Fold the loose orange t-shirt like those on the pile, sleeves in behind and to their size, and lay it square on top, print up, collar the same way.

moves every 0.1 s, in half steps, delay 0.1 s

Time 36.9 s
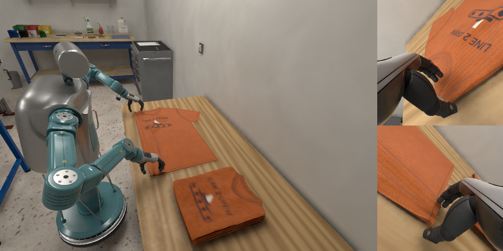C534 R466681413505600502594495534062t515508624i521585625m504585625e418616335 L414681561505600502406505467062t515492624i521415625m504415625e327619590

hold
R500498500
R502486504499500501500 L503486500499500501500
R506468508499502504500 L508468499499500504500
R515454513499502504500 L516454503499500504500
R524446516498500506500 L526448507498500506500
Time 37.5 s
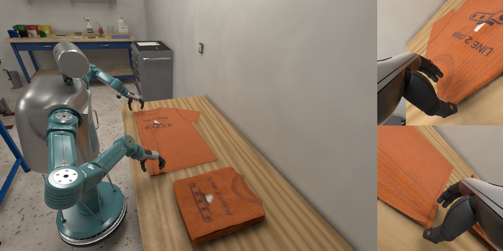C534 R467677414503600501594497533062t515508624i521585625m504585625e419616336 L415676561503600501406503467062t515492624i521415625m504415625e328619590

R534444516498500506500 L538444512e534528504
R545444519e537486522 L548444516
R561448522 L561448522
R572452524 L571456526499500501500
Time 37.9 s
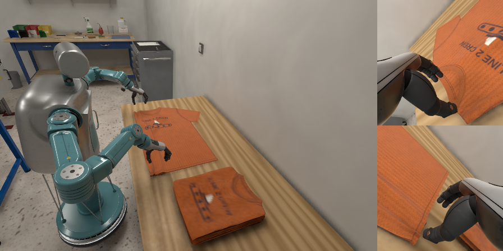C534 R475665417500600500594500533062t515508624i521585625m504585625e425614339 L424665563501600500406501467062t515492624i521415625m504415625e335625591

R575466527 L575468527
R575480527 L574480525
R571490526 L569490524
R565494523 L564496522
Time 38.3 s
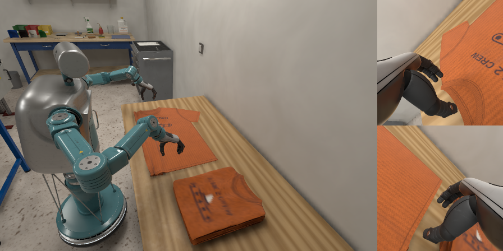C534 R490659423500600500594500533062t515508624i521585625m504585625e435613347 L439659569499600499406499467062t515492624i521415625m504415625e351634589

R556496518e530494532 L555498519
R545498516 L545498516
R526500510 L526498510
hold
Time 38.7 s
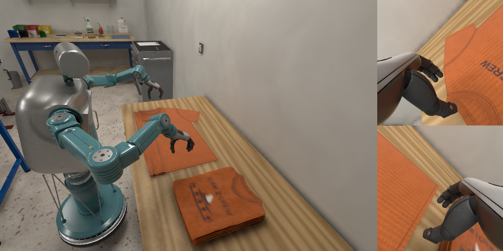C534 R501658427500600500594500533062t515508624i521585625m504585625e442612354 L450658573499600499406499467062t515492624i521415625m504415625e362636586

R501500499 L500500500
hold
hold
R513502506 L513502506
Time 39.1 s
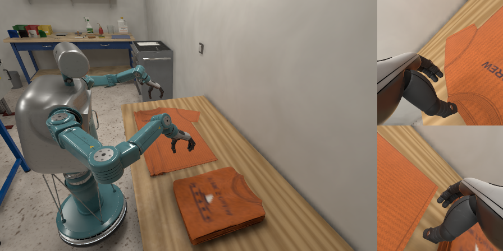C534 R502658427500600500594500533062t515508624i521585625m504585625e442612355 L451658573500600499406500467062t515492624i521415625m504415625e363637586

R528506514 L528506511
R539510519 L539512513
R545514521 L545516513503500500500
R548518524 L548520516
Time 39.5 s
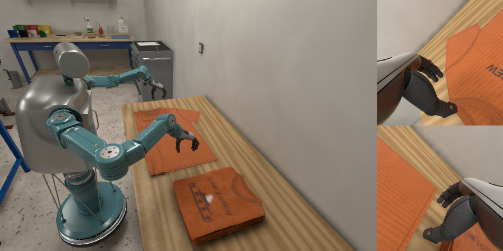C534 R508659430500600500594500533062t515508624i521585625m504585625e445613359 L457660575500600499406499467062t515492624i521415625m504415625e367637585

R551526524 L549526517
R550532523 L548532516
R544536520 L543534514
R536540516e516510533 L535540512
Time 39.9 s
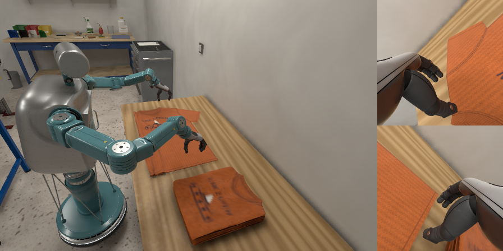C534 R519665435500600500594500533062t515508624i521585625m504585625e451615367 L467666578499600500406500467062t515492624i521415625m504415625e375639581

R529542512 L529544510
R523544510 L522546509
R517550507 L516548506
R514550505 L510550504
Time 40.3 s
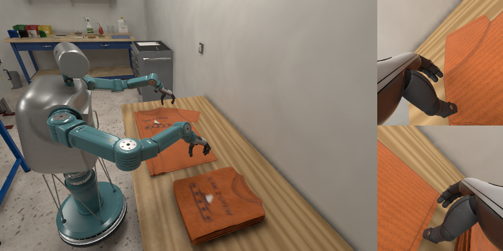C534 R525675437500600500594500533062t515508624i521585625m504585625e454618374 L473675581500600500406500467062t515492624i521415625m504415625e379642578

R510548504 L507548504
R506542502 L506540502e498508496
R501534501 L503532500
R500520500 L500518500
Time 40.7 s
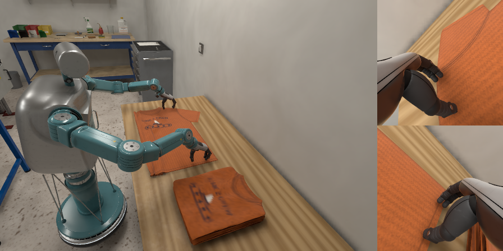C534 R527684438500600500594500533062t515508624i521585625m504585625e454623377 L474684581500600501406500467062t515492624i521415625m504415625e379645576

hold
hold
hold
R500502500 L500502500
R500504500 L500504500
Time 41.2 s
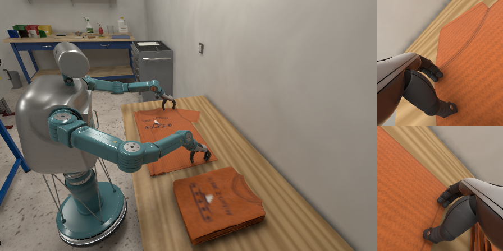C534 R527686438500600500594500533062t515508624i521585625m504585625e454624377 L474686581500600501406500467062t515492624i521415625m504415625e379646576

R500506500 L500506500
R500506500 L500506500
R500506500 L500506500
R500506500 L500506500
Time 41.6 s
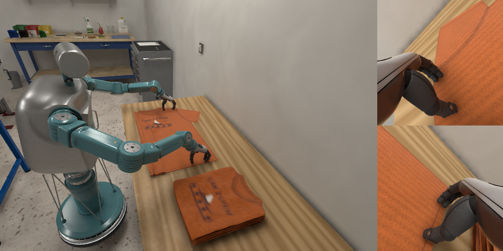C534 R527687438500600500595500533062t515508624i521585625m504585625e454625378 L474687581500600501406500467062t515492624i521415625m504415625e379646575

R500508500 L500508500
R500508500
R500510500 L500508500m500499500
Rm501501501
R500508500t500501501 Lt500499500
hold
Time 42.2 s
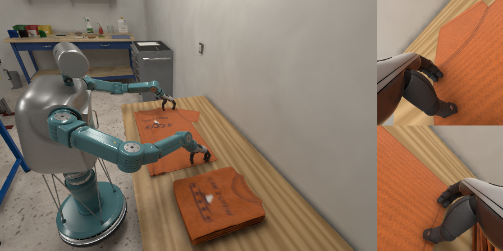C534 R527687438500600500595500533062t515508624i521585625m504585625e454625378 L474687581500600501406501467062t515492624i521415625m504415625e379646575

hold
Lm500499501
Rt500501500
Rm500501500
hold
Ri500497500m500498500 Lt500496500i500503500m500502500
Rt500504500i500495500m500495500 Lt500494500i500505500m500505500
Ri500495500 Li500505500
Ri500495500m500495500 L500510500t500495500i500505500m500505500
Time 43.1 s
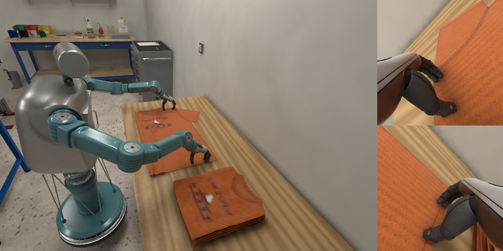C534 R527687438500600500595500533059t515508625i521582625m504582625e454625378 L474687581501600501406501467057t515490624i521418625m504418625e379646575

Ri500495500m500495500 Lt500495500i500505500m500505500
Rt500504500i500495500m500495500 Li500505500m500505500
Ri500495500m500495500 L499508501t501495500i500505500m500505500
Rt500504500i500495500m500495500 Li500505500m500505500
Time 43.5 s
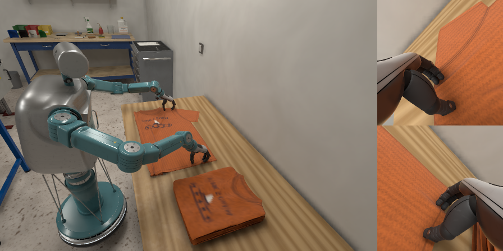C534 R527687438500600500595500533052t515509625i521577625m504577625e454625378 L474687581501600501406501467049t515487624i521422625m504423625e379646575

Rt500504500i500495500m500495500 Lt500495500i500505500m500505500
Rt500505500i500495500m500495500 Li500505500m500505500
R500508500t500505500i500495500m500496500 Lt500495500i500505500m500505500
Rt500506500i500494500m500496500 Lt500495500i500505500m500505500
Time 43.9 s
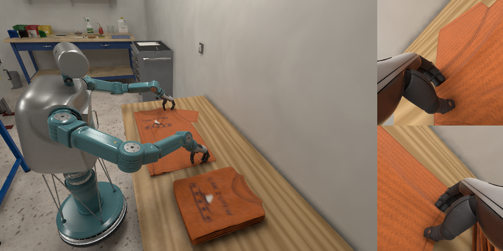C534 R527687438500600500595500533045t515511625i521571626m505571625e454625378 L474687581500600501406501467041t515484624i521428625m504429625e379646575

Rt500506500i500494500m500496500 Lt500495500i500505500m500505500
Rt500506500i500494500m500496501 L500510500t500495500i500505500m500505500
Rt500507500i500494500m500496501 Lt500495500i500505500m500505500
Rt500507500i500494500m500495500 Lt500495500i500505500m500505500
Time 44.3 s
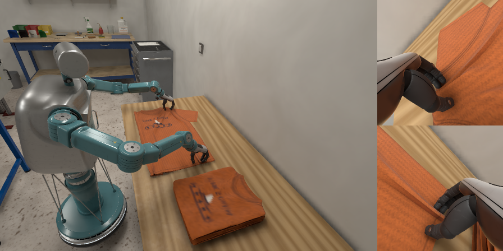C534 R527687438500600500595500533035t515515625i521565626m505566626e454625378 L474687581500600501406501467031t515480624i521433625m504435625e379646575

Rt500507500i500493500m500494500 Lt500494500i500505500m500505500
Rt500507500i500493500m500494500 Lt500494500i500505500m500505500
Rt500508500i500493500m500495500 L500508503t500493500i500505500m500505500
Rt500508499i500492499m500494499 Lt500493500i500506500m500505500
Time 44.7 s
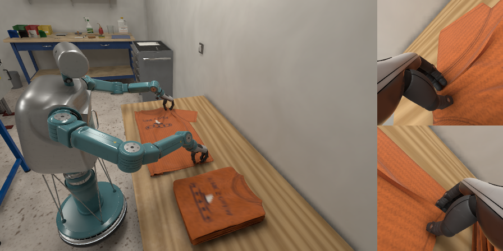C534 R527687438500600500595499533021t515522625i521557626m505559626e454625378 L474687581500600500406500467021t515476625i521439626m504441625e379646575

Rt500509500i500492499m500495500 L499510501t500493500i500506500m500505500
Rt500508499i500493498m500495500 Lt500493500i500506500m500505500
Rt500507499m500496500 Lt500492500i500506500m500505500
Rt500508499i500497499m500495500 Lt500491499i500507499m500506500
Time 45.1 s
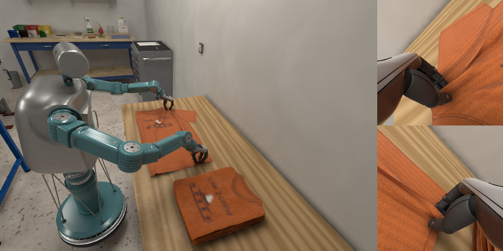C534 R526687438500600500595500533007t515529625i521549625m505553625e454625378 L474687581500600500406501467010t515471625i521445626m504447626e379646575

Rt500502500m500495500 L500510503t500496499i500508498m500506499
Rt500503499i499500500m499500500 Lt501489497m500503498
Rt501515496i499493497m500497498 L501508501t502478493i498513495m500505497
Rt502525492i498486494m500494496 Lt503468488i497518492m501508495
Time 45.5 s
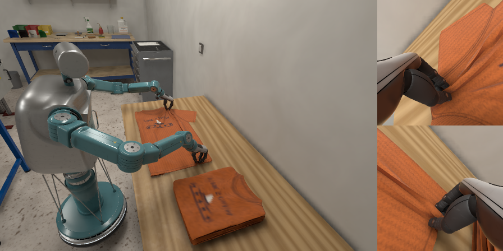C534 R527687438500600500595500533003t515530625i521549625m504549625e454625378 L474687581500600500406500467003t515468625i522451625m504450625e379646575

Rt504531488i498482491m501491495 L499508501t504467486i498519490m501509494
L499508501
R500510500t503530488i497482491m501491496 Lt504467486m500510495
Li498520490
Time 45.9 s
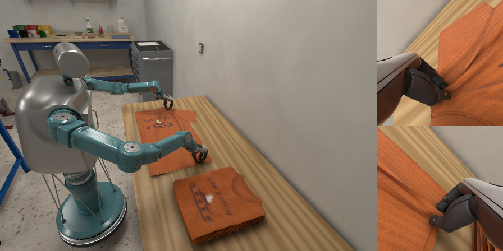C534 R527687438500600500595500533000t515534624i521548625m506548625e454625378 L474687581500600500406500467001t514466625i520450625m505450625e379646575

Rm499491495
Rt503530487i498481490 L500510503
hold
hold
R500508500
hold
R501510499
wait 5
L500508500
hold
hold
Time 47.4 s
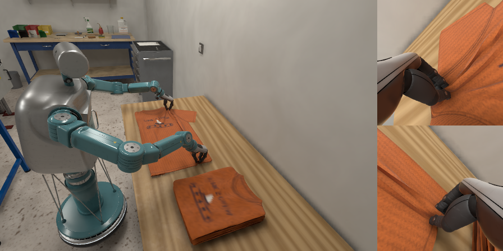C534 R527687438500600500595500533000t516534624i521548625m507548625e454625378 L474687581500600501406501467001t515466625i521450625m506450626e379646575

L501510501
R500508500
hold
hold
R500510500
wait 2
R496500496 L494500500
R493490493 L490490499
R490478491 L486480498
R487470491500498500500 L484470497
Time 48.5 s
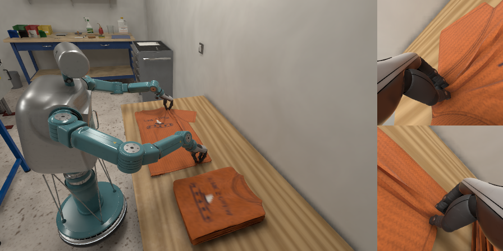C534 R526687438500600500595500533000t516534624i521548625m507548625e454625377 L473686581500600501406500467001t515466625i521450625m506450626e378646576

R484466491 L481466497
R484464491 L481464497
R480462490 L477462496
R475460489 L474458493497500500500
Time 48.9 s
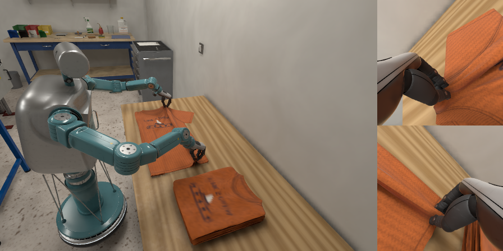C534 R523680436500600500594500533000t516534624i521548625m507548625e452622372 L470679580500600501406500467001t515466625i521450625m506450626e375644578

R474456487 L473458492
R471456488 L471456490
R468454488499500501500 L468454491
R465452488e486474474 L465452488
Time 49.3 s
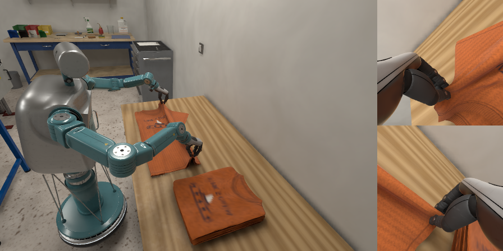C534 R517670433500600500594500533000t516534624i521548625m507548625e450618366 L464670578500600500406500467001t515466625i521450625m506450626e371641581

R464452487e484474473 L461452487
R459452485e481478470 L459452485
R458452484 L459452485
R458452484 L457452486
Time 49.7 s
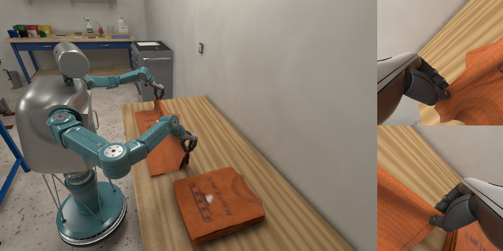C534 R509660431500600500594500533000t516534624i521548625m507548625e446613360 L456660575500600500406500467001t515466625i521450625m506450626e366638585

R457452486 L454454486
R455454484 L455454484
R455454484 L455454484
R455456481 L455456484
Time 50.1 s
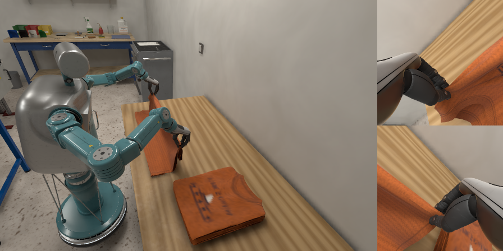C534 R500650427500600500594500533000t516534624i521548625m507548625e442610355 L446650572500600500406500467001t515466625i521450625m506450626e362634587

R454458483 L455460484e478472510
R455462484 L455462484
R457464486 L455464484
R457468486 L457466486
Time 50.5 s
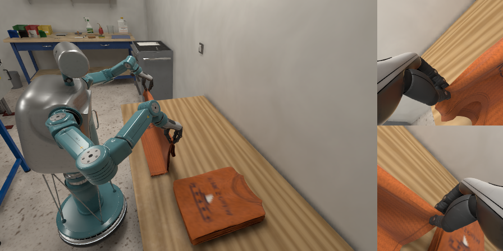C534 R490641424500600500594500533000t516534624i521548625m507548625e437607350 L437641569500600500406500467001t515466625i521450625m506450626e356628590

R459468485 L458468487
R461472484 L461472487
R462476485 L462476488
R464480487 L465480488
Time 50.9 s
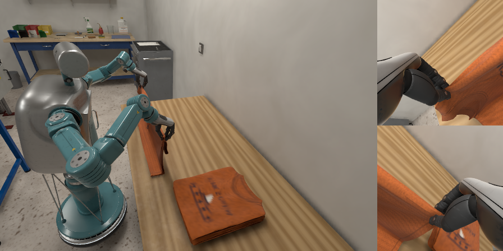C534 R481634421500600500594500533000t516534624i521548625m507548625e433606346 L428634566500600500406500467001t515466625i521450625m506450626e352625591

R467484489 L467484489
R471488490 L470488489
R474490490 L474490490
R478492491 L477492493
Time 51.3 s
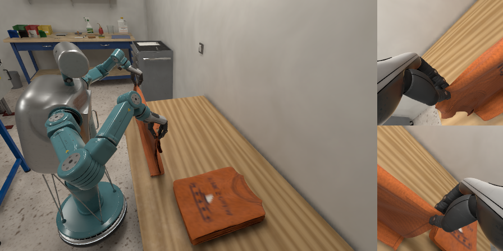C534 R474631418500600500594500533000t516534624i521548625m507548625e430605343 L421631563500600500406500467001t515466625i521450625m506450626e348622592

R487496494 L486496495
hold
hold
hold
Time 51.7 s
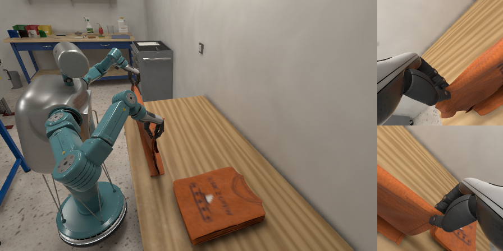C534 R471630417500600500594500533000t516534624i521548625m507548625e428605342 L417630562500600500406500467001t515466625i521450625m506450626e345621592

hold
hold
hold
hold
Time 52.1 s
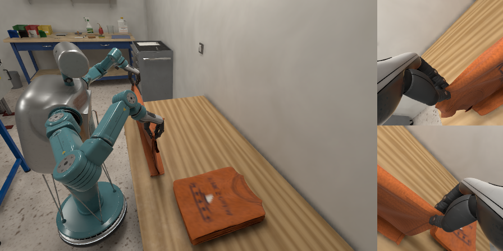C534 R471630417500600499594500533000t516534624i521548625m507548625e428605342 L417630562500600500406500467001t515466625i521450625m506450626e345621592

hold
hold
hold
hold
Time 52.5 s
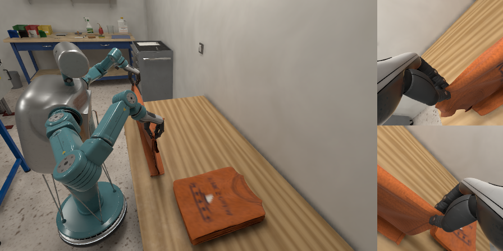C534 R471630417500600499594500533000t516534624i521548625m507548625e428605342 L417630562500600500406500467001t515466625i521450625m506450626e345621592

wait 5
R523520510500500503500 L526520510500500503500
R552542520499500504500 L552540520499500504500
R577554528498500509500e542502534 L575552527498500509500
R585552530496500510500 L585552530498500511500
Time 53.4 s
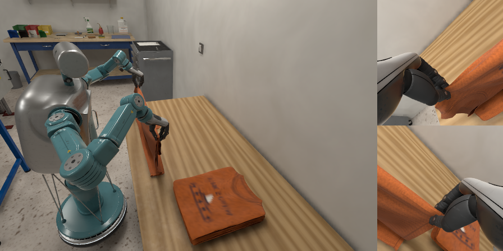C534 R478635420497600499594503534000t516534624i521548625m507548625e431606344 L425635565497600499406497467001t515466625i521450625m506450626e349623591

R587556529495500514500 L588558530495500517500
R580562528494500519500 L580562528494500519500
R551542518 L549542517
R519516506 L517514507
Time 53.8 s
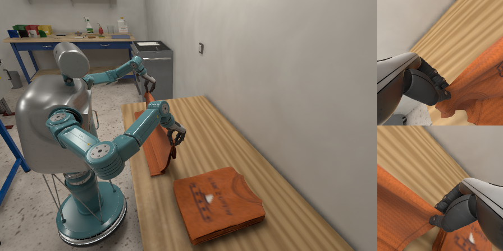C534 R494647426485599495593516533000t516534624i521548625m507548625e442607355 L441647570485599495407484467001t515466625i521451625m506450626e365630587

L499500501501500499500
hold
hold
hold
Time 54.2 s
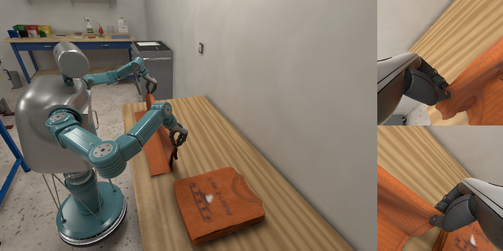C534 R495648426485599495593515533000t516534624i521548625m507548625e444608357 L442648571485599495407484467001t515466625i521451625m506450626e366631587

L500498500
R499500499499500501500 L501496501
R500500500
hold
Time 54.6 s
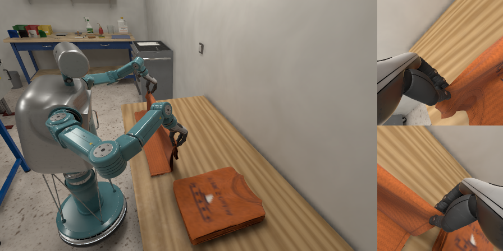C534 R495648426485599495593516533000t516534624i521548625m507548625e444608357 L442648571485599495407484467001t515466625i521451625m506450626e366631587

hold
hold
hold
hold
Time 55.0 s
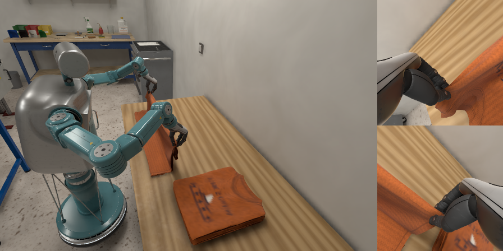C534 R495648426485599495593516533000t516534624i521548625m507548625e444608357 L442648571485599495407484467001t515466625i521451625m506450626e366631587

hold
hold
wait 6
R509510502499500504500 L509512502499500504500
R520522504498500509500 L517524505495500509500
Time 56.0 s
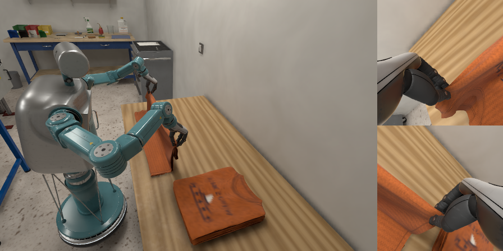C534 R495648426485599495593516533000t516534624i521548625m507548625e444608357 L442648571485599495407484467001t515466625i521451625m506450626e366631587

R527532508496502510500 L525532508495500512500
R529534510495502512500 L528534511497500513500
R530536511495500512500 L529538510495500514500
R533540511495500514500 L532540509495500514500
